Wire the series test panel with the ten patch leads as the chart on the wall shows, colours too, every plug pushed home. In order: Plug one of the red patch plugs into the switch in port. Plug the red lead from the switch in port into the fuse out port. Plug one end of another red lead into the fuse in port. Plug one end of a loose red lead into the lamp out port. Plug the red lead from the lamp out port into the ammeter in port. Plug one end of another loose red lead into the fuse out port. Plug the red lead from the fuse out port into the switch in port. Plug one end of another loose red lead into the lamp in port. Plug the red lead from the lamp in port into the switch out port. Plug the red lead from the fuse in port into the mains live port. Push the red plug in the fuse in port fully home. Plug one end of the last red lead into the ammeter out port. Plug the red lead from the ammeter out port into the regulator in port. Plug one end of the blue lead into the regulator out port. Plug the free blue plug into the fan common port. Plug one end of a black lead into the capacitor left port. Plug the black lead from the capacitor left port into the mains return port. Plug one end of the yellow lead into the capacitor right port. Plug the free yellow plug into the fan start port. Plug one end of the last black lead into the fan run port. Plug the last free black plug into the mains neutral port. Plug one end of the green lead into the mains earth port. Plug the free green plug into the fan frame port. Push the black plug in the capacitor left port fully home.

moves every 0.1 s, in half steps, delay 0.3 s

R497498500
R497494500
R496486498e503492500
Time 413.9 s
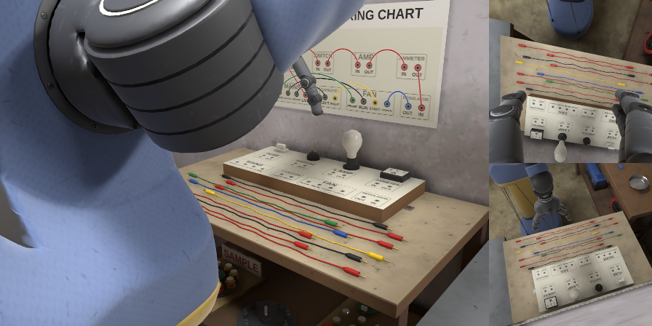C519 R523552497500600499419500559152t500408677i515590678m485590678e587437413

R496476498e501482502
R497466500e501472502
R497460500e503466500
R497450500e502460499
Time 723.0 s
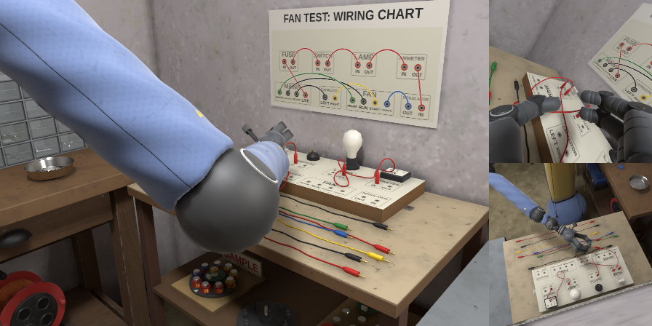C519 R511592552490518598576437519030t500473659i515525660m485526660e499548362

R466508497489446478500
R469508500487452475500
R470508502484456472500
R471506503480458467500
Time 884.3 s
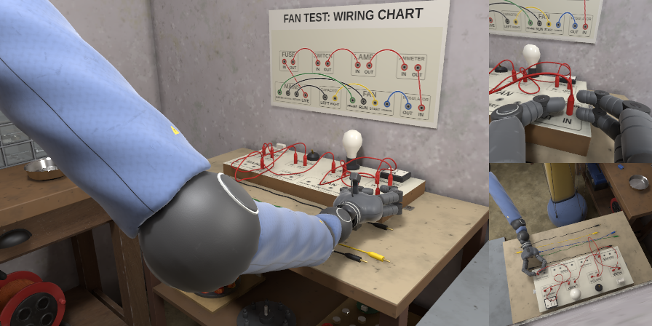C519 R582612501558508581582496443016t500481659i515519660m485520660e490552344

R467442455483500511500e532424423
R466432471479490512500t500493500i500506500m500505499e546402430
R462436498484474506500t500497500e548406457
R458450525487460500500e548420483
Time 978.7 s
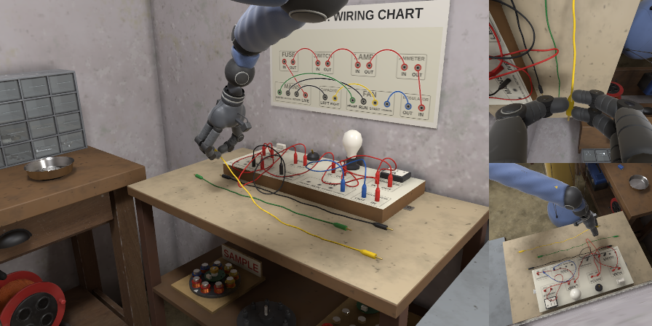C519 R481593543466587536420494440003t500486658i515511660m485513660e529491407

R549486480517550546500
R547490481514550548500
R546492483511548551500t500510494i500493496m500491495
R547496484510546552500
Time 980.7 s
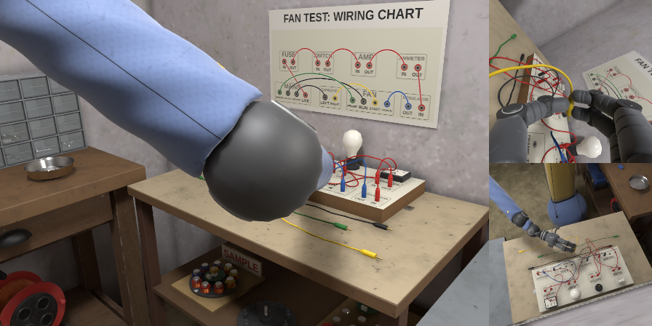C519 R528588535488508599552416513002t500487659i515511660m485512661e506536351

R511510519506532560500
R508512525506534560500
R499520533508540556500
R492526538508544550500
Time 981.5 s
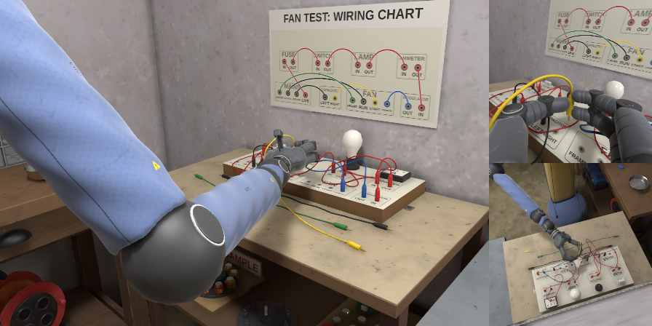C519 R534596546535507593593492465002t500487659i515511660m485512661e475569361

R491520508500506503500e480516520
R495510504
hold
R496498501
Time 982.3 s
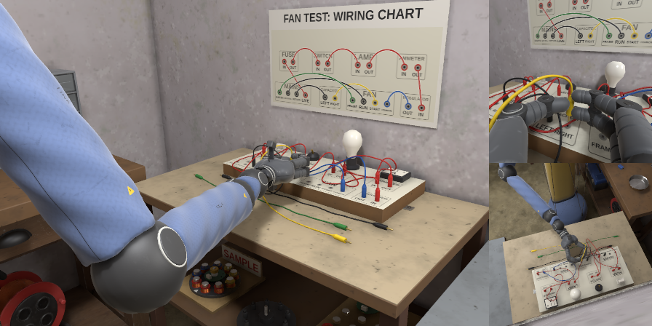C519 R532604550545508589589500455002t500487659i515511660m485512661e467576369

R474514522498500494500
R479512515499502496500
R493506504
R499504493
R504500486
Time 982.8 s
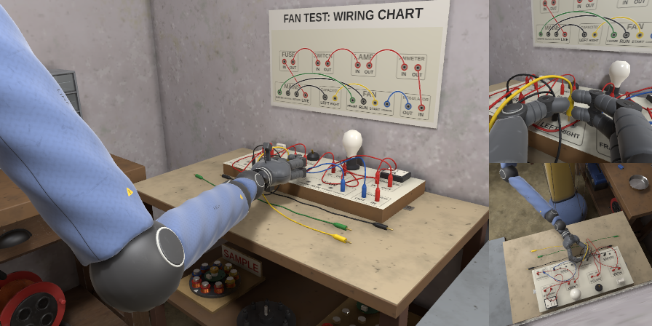C519 R529607553545507589589497455002t500487659i515511660m485512661e464578372

R506498476
R508496472
R508496472e515488477
R505496478e515490480
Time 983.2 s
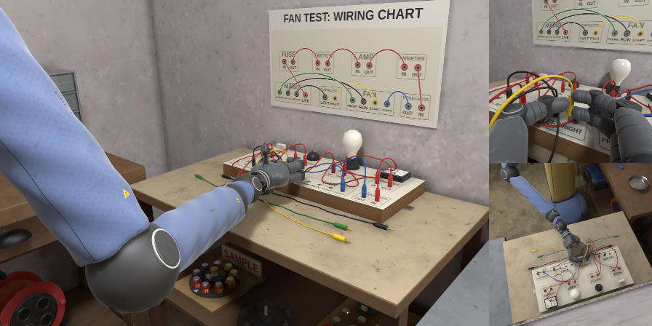C519 R530608551546507589589497454002t500487659i515511660m485512661e464578369

R502490490e508494491
R498484501e504498502
R497482513e505498509
R495484519e504500517
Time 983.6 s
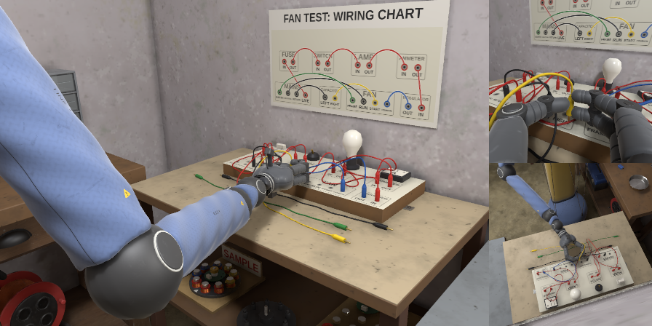C519 R532608545545507589589497455002t500487659i515511660m485512661e466576365

R495486519e501502520
R494492518
hold
R497496503
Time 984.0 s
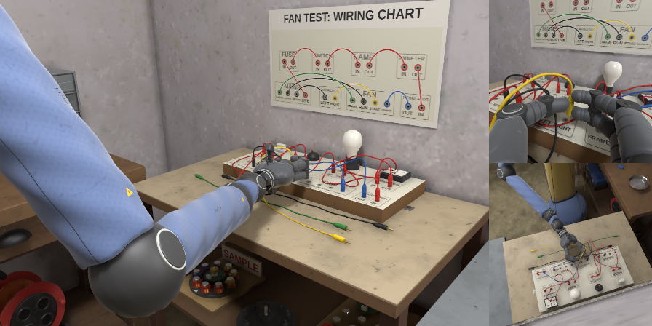C519 R532605548546507589589497455002t500487659i515511660m485512661e466576368

hold
hold
hold
R497502497500498500500
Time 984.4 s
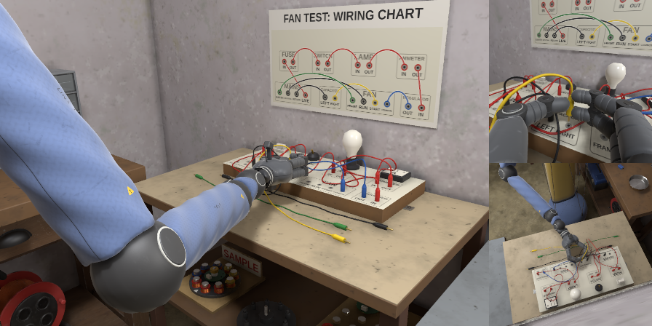C519 R532604550546507589589497455002t500487659i515511660m485512661e466576369

R496506495
R497508497
R498508501
R500506503
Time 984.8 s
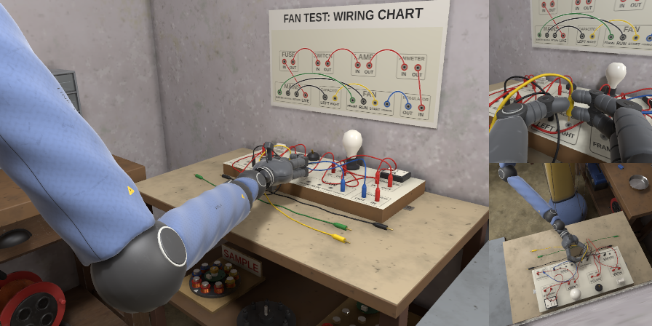C519 R532605550545507589589497455002t500487659i515511660m485512661e466576369

R500504503
R501502504
R500500506
R498500501
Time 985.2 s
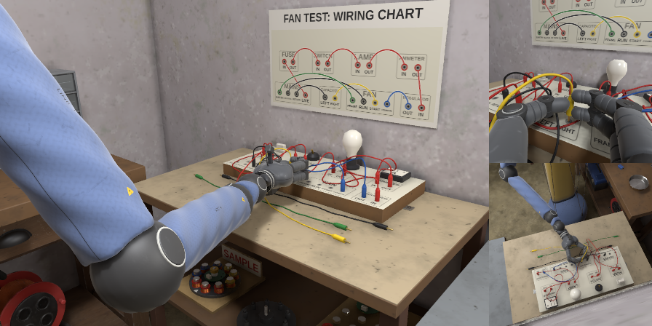C519 R532607550545507589589497455002t500487659i515511660m485512661e466577370

R496502498
R496502498
R497502500
hold
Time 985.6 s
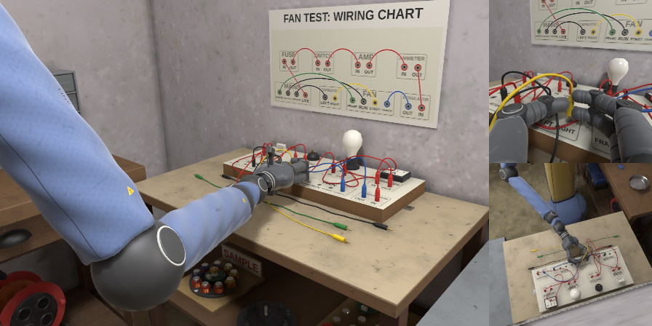C519 R532608551545507589589497455002t500487659i515511660m485512661e466577371

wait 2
R496504498
R496508498
R496514498497500500500
R496516498
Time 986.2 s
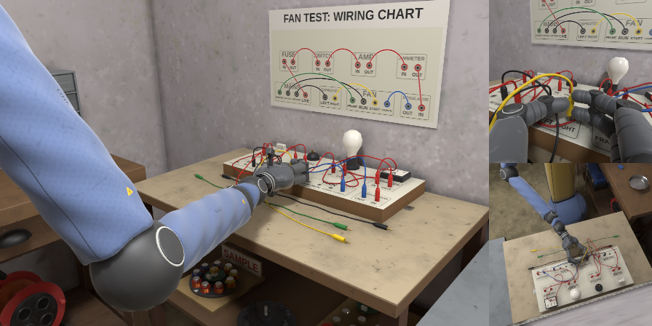C519 R532609551545507589589497455002t500487659i515511660m485512661e465577371

R496514498t500517488i500486491m500484491
R496518498
R496520498
R496518498
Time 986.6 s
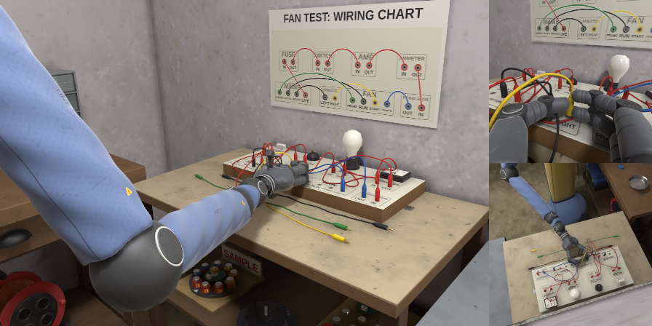C519 R532611551545508589589497455002t500487659i515511660m485512661e465577372

hold
hold
R495510497
R495504497
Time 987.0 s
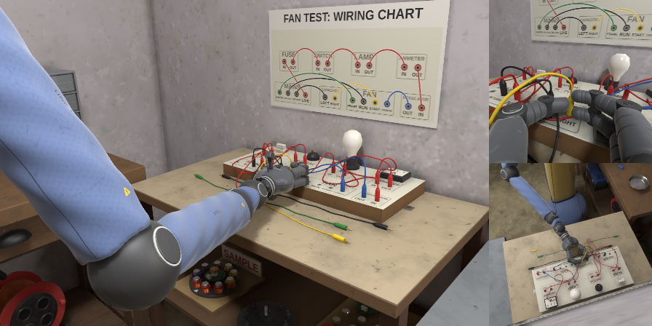C519 R532612551545508589589496455002t500487659i515511660m485512661e465578372

R496502498
hold
hold
Rt500515490i500488493m500486492
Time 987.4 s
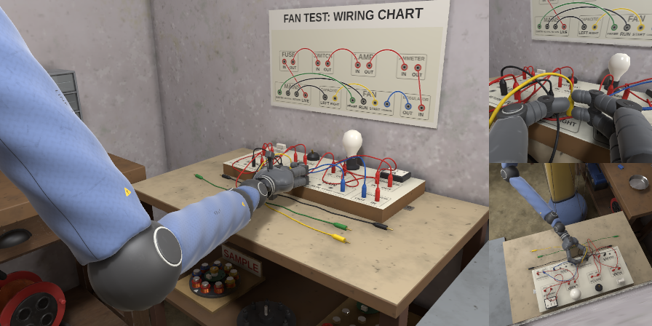C519 R532612551545508589589496455002t500487659i515511660m485512661e465578372

Rt500507494i500495496m500493495
Rt500497499i500504499m500502498
Rt500493500i500507499m500506499
Rt500493500i500508500
Rt500494501m500506501
Rt500498500i500502501m500506501
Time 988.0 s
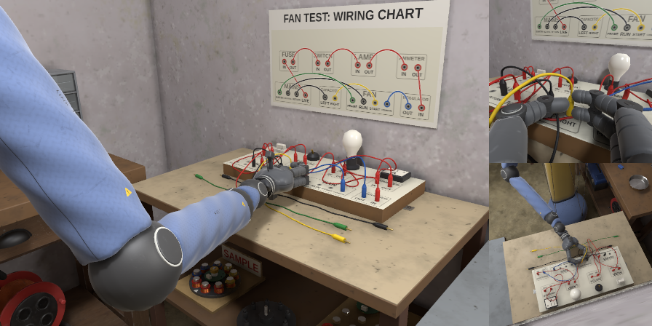C519 R532612551545508589589496455006t500485658i515513659m485514660e465578372

hold
Rt500501500m500506501
R499502496
hold
hold
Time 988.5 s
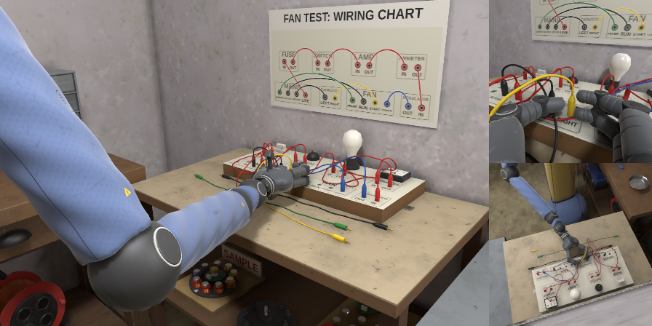C519 R532612551545508589589496455015t500480658i515518660m485517659e464578372

Rm500504502
Rt500505500i500495500m500497501
R497498500
Rt500499500i500501500m500500501
R496498501
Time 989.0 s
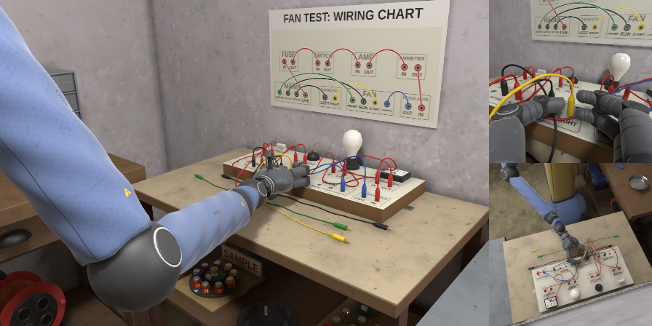C519 R532612551545508589589497455014t500481658i515517660m485518659e464578371

Rm500502500
hold
R497498500501496502500m500502500
R500496500498488504500e535478492
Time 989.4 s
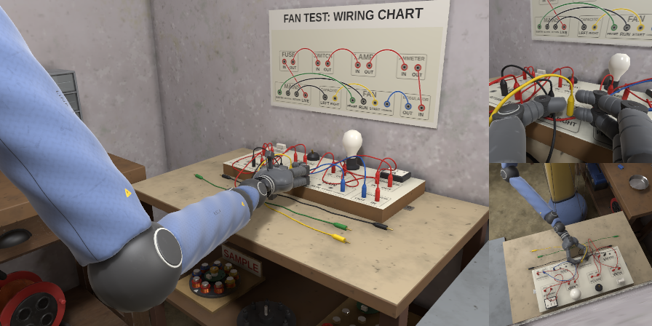C519 R532611551545508589589496455014t500481658i515518660m485517660e464578371

R503496500495482507500m500501501
R504494502494480508500
R503494503495484507500
R503494503
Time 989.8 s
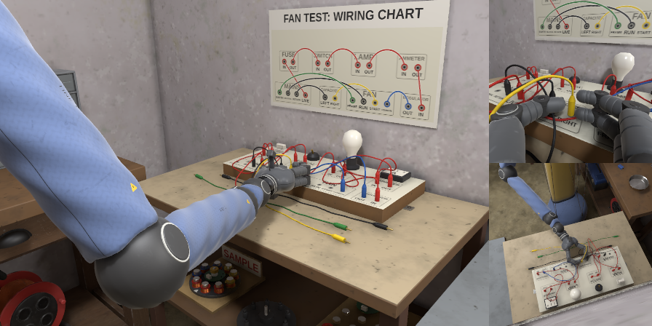C519 R532611551538511592593498462015t500481658i515518660m485518660e470574369

R501494504
R500494503
hold
Rt500504500i500495500m500496500
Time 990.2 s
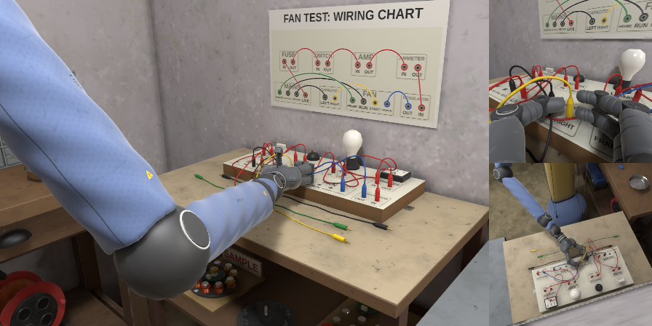C519 R533611552531514594595501469015t500480658i515518660m485519660e474571369

Rt500505500m500495500
Ri500495500m500495500
Rt500499500i500495500m500494500
Ri500495500m500499500
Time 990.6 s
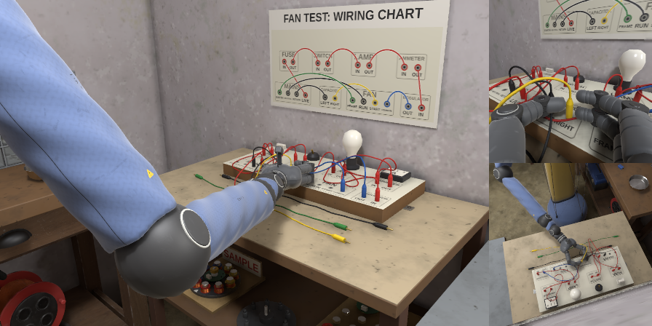C519 R533611552531514594595501469010t500483658i515515660m485516661e475571369

Ri500495500m500500499
Rt500499500i500494500
Ri500494499
Ri500494499
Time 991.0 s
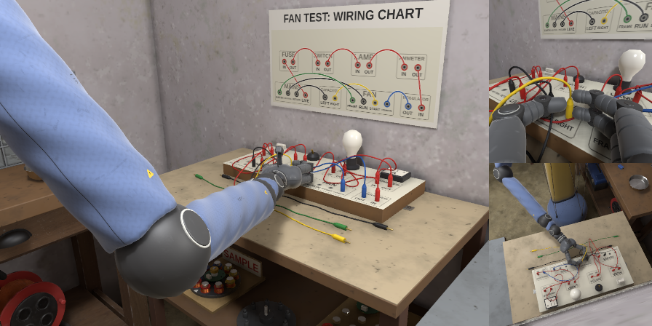C519 R533611552531514594595500469008t500482659i515511661m485514661e475571369

Rt500504498i500497498m500497499
Rt500510495i500493495m500493497
Rt500516492i500489493m500489495
Rt500516491i500488492m500488494
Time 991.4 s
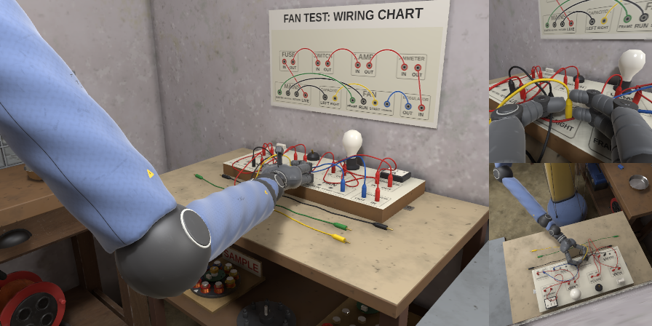C519 R533611552531514594595501469007t500481659i515507661m485514660e475571369

Ri500487492
hold
Rt500514492
hold
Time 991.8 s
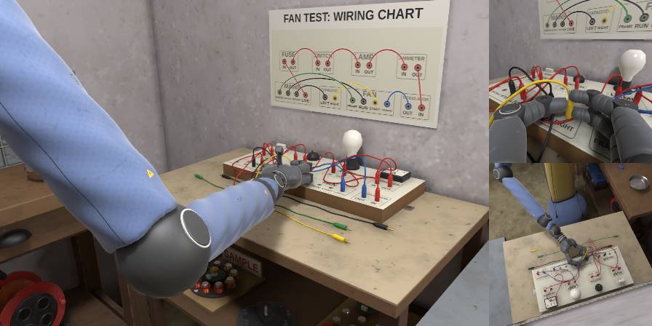C519 R533611552531514594595500469002t500485658i515507660m485512659e475571369

R497498500m500488494
R497504500
R497510500
R497512500t500516490i500485491m500487493
R497514500
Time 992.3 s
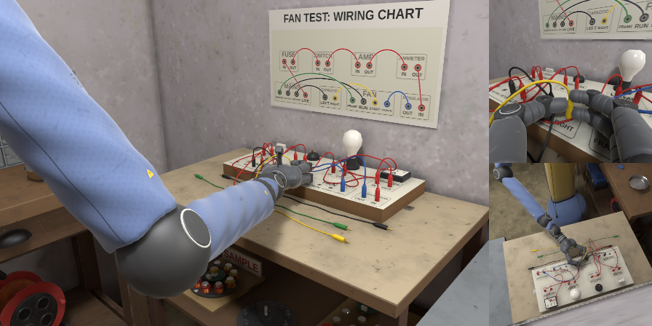C519 R533611552531514594595500469002t500485658i515507660m485512659e475571369

hold
hold
R497506500
R497500500
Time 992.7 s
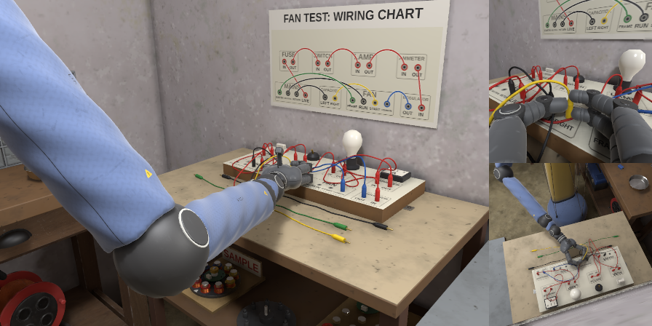C519 R533611552531514594595500469002t500485658i515507660m485512659e474571370

hold
R497500500
hold
hold
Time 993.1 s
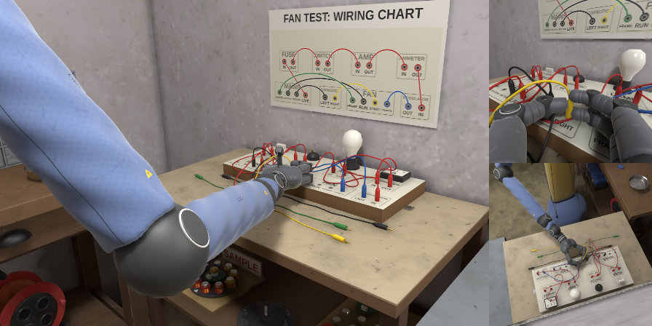C519 R533611552531514594595500469001t500485658i515506660m485512659e474571369

Rt500515492i500488493m500489494
Rt500507496i500497496m500496497
Rt500499500i500508500m500503500
Rt500496501i500511500m500506501
R497500500t500495501i500511500m500506501
Rt500495501m500506501
Rt500498500i500503500
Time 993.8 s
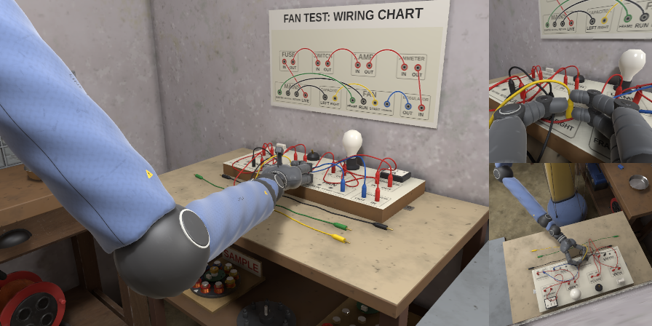C519 R533611552531514594595500469004t500485658i515509660m485513659e474571369

Rm500505501
Rt500501500i500499500m500504502
hold
hold
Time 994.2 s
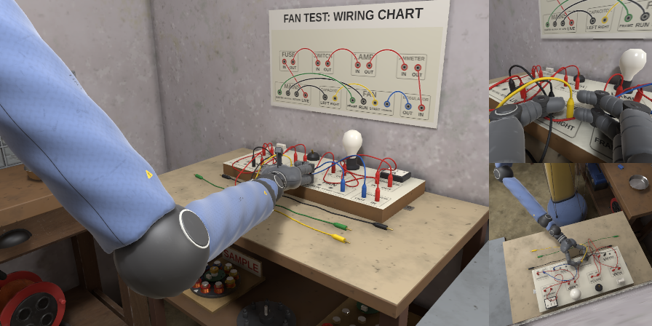C519 R533611552531514594595501469016t500480658i515519660m485518659e474571369

R497496490
R492492478
R488484463m500501501
R486476449499500498500m500499500e510484447
R497472437493498501500m500498499
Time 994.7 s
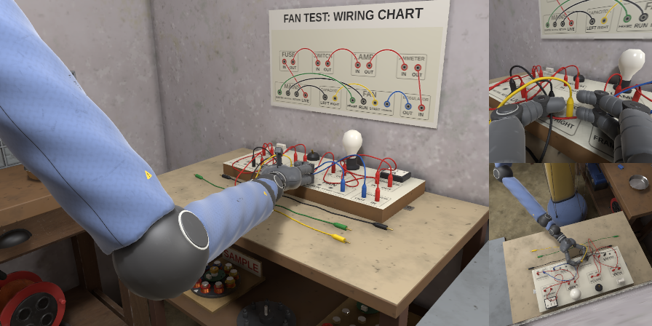C519 R532611550531514594595501469016t500481659i515518660m485521661e474571367

R516468426485498504500t500495500i500505500m500502499
R529460423478500508500t500493500i500506500m500505499
R532454423474498509500t500494500e566420429
R525448437484486509500m500503500e569412439
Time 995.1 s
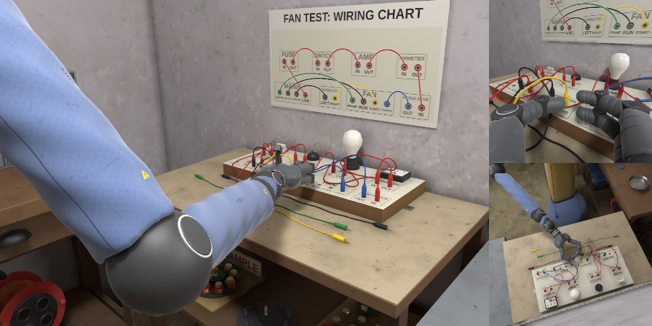C519 R533606536530520593595500469017t500480659i515519660m485520660e479565352

R519448451495472509500
R519462458501458510500
R522478458503450510500
R522490455506446510500
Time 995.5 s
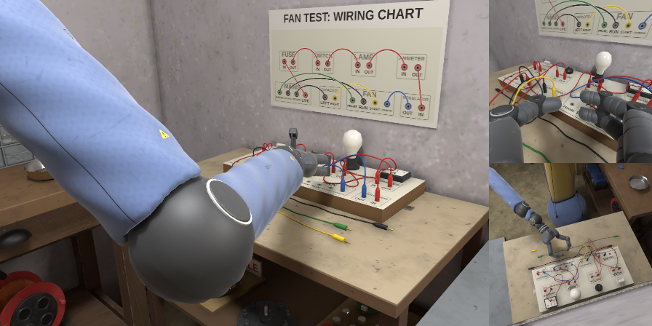C519 R538596522520533592598503478028t500474658i515524660m485524660e492547338

R520496455506444508500
R518498456505450503500
R515498459504458499500
R509498461503460497500
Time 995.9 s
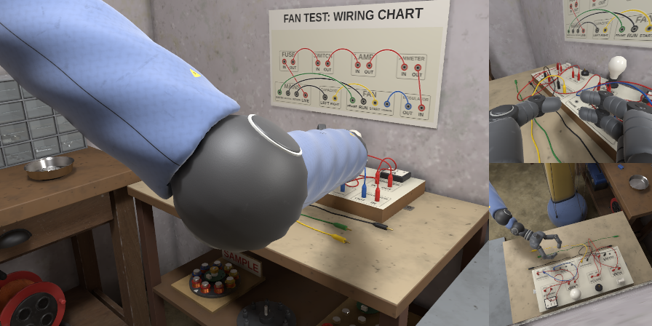C519 R542594512481529594598509517028t500474659i515524660m485524660e504534339

R508498462502464496500
R506500464498468494500
R505502462495470491500
R505500462493472488500
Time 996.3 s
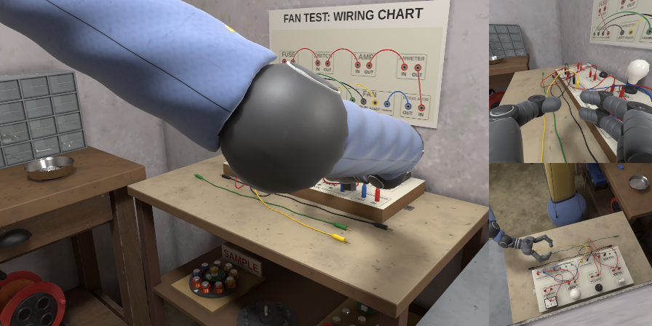C519 R544595503456527586589506544028t500474659i515524660m485524660e513524348

R503500461488472486500
R504500458483472483500
R502500456478472477500
R500502453471474472500
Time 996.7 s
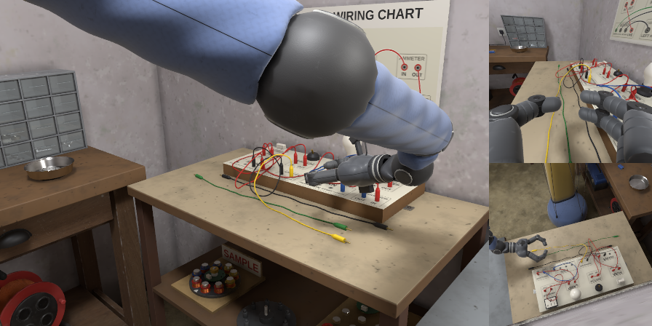C519 R545596495443533575580502560028t500474659i515524660m485524660e519516355

R500504453462478467500
R501506455455482459500
R502506462454488455500
R501508467454494455500
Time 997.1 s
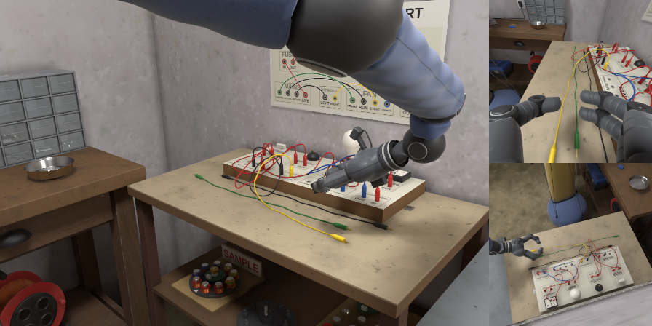C519 R546599484440560553567501574028t500474659i515524660m485524660e527498362

R501512476456500454500
R500514482459506451500
R503518485465510449500e507486520
R504524489469514448500
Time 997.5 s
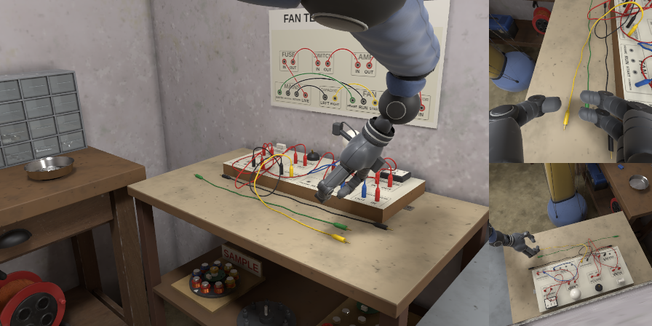C519 R548603475464590526565504576028t500474659i515524660m485524660e529490361

R502526493476514452500
R500526497482512460500
R502526499490510472500
R498524501495506481500
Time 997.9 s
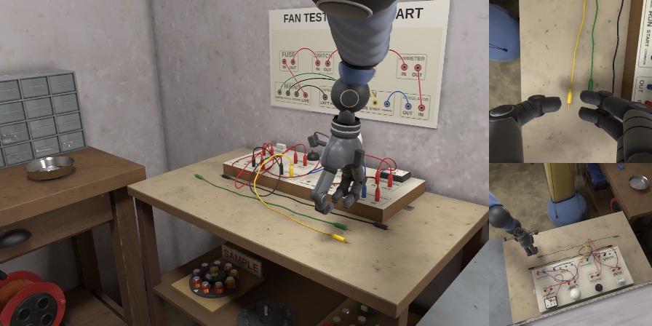C519 R550609472501600506572495569028t500474659i515524660m485524660e530489365

R497516500497504490500
R497508500
R497504500499500498500
hold
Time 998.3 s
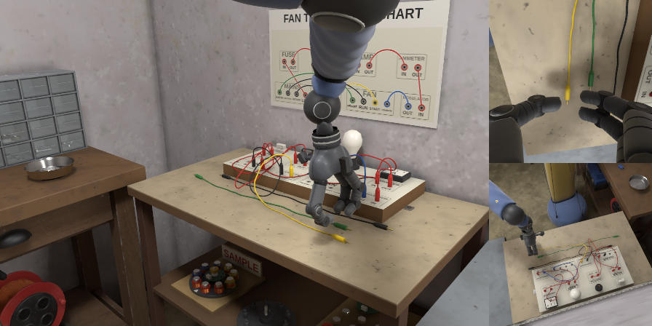C519 R551615471515599500574488566028t500474659i515524660m485524660e530492369

hold
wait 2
R498516501t500507500i500495500m500495500
R498536501
R497536500499498498500m500495500
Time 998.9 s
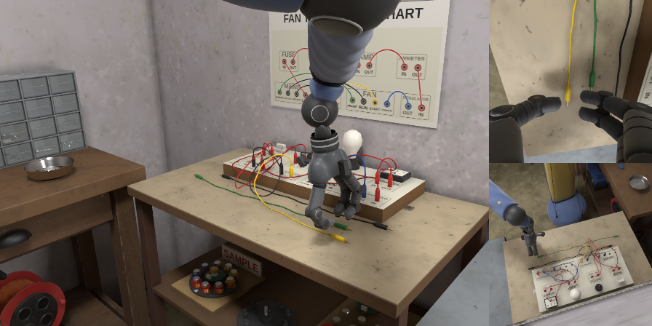C519 R551616471516599500574488566028t500474659i515524660m485524660e530492370

R497526500t500503500i500495500m500495500
R499518498502500499500t500499499i500499499m500499499
R499514498t500505497i500495498m500495498e498504501
R497510500t500500499i500499500m500499500
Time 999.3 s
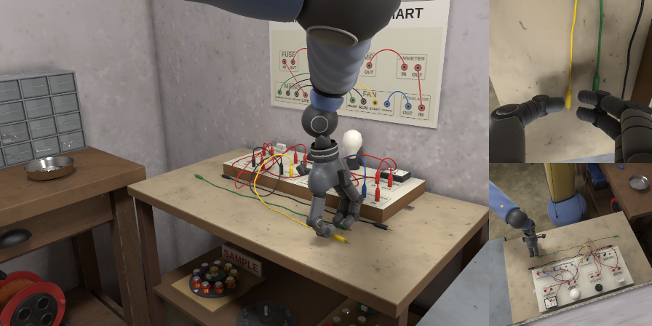C519 R551622471516599499574489566017t500480659i515520660m485520660e529495372

R496508501t500505497i500495498m500494498
Rt500499502i500500502m500500501
Rt500502500i500498500m500498499
Rt500500503i500499502m500499502
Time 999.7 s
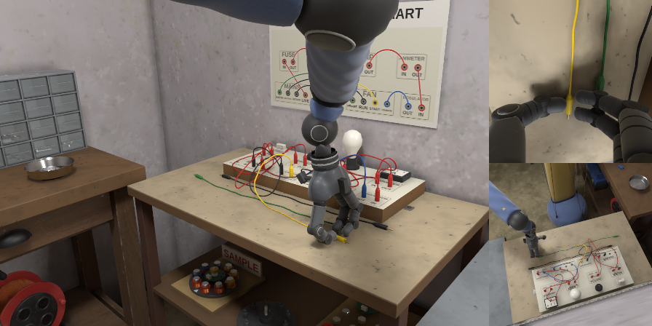C519 R551627471516599500574488566011t500483657i515516659m485516659e529497373

R499498498t500503502i500496501m500496501
Rt500503502i500496501
R497500500t500500501i500495500m500501500
Rt500498501i500498500m500501500
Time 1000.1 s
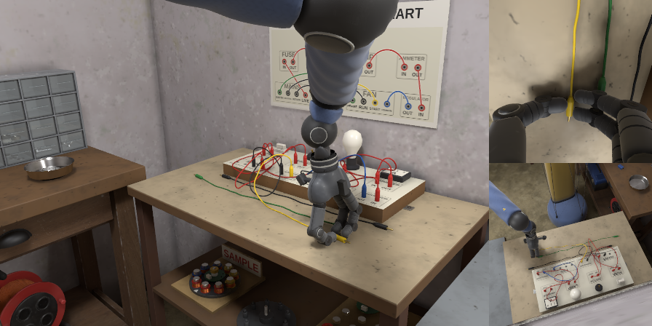C519 R551627471516599500574488566008t500484657i515515659m485514659e529497372

Rt500502498i500497498m500497498
hold
Rt500503499
hold
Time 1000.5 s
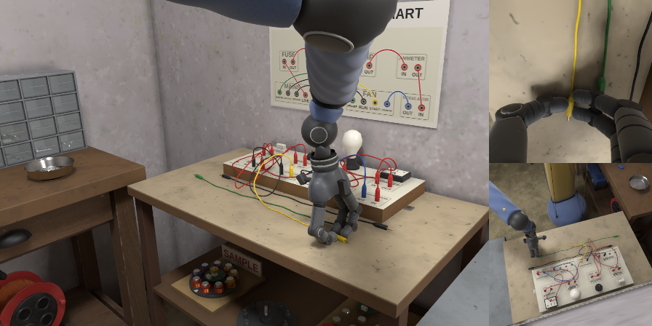C519 R551627472516599500574488566005t500485658i515511660m485514660e529497372

hold
R497492500
R497484500t500504499i500497499m500496499
R497474500t500504498
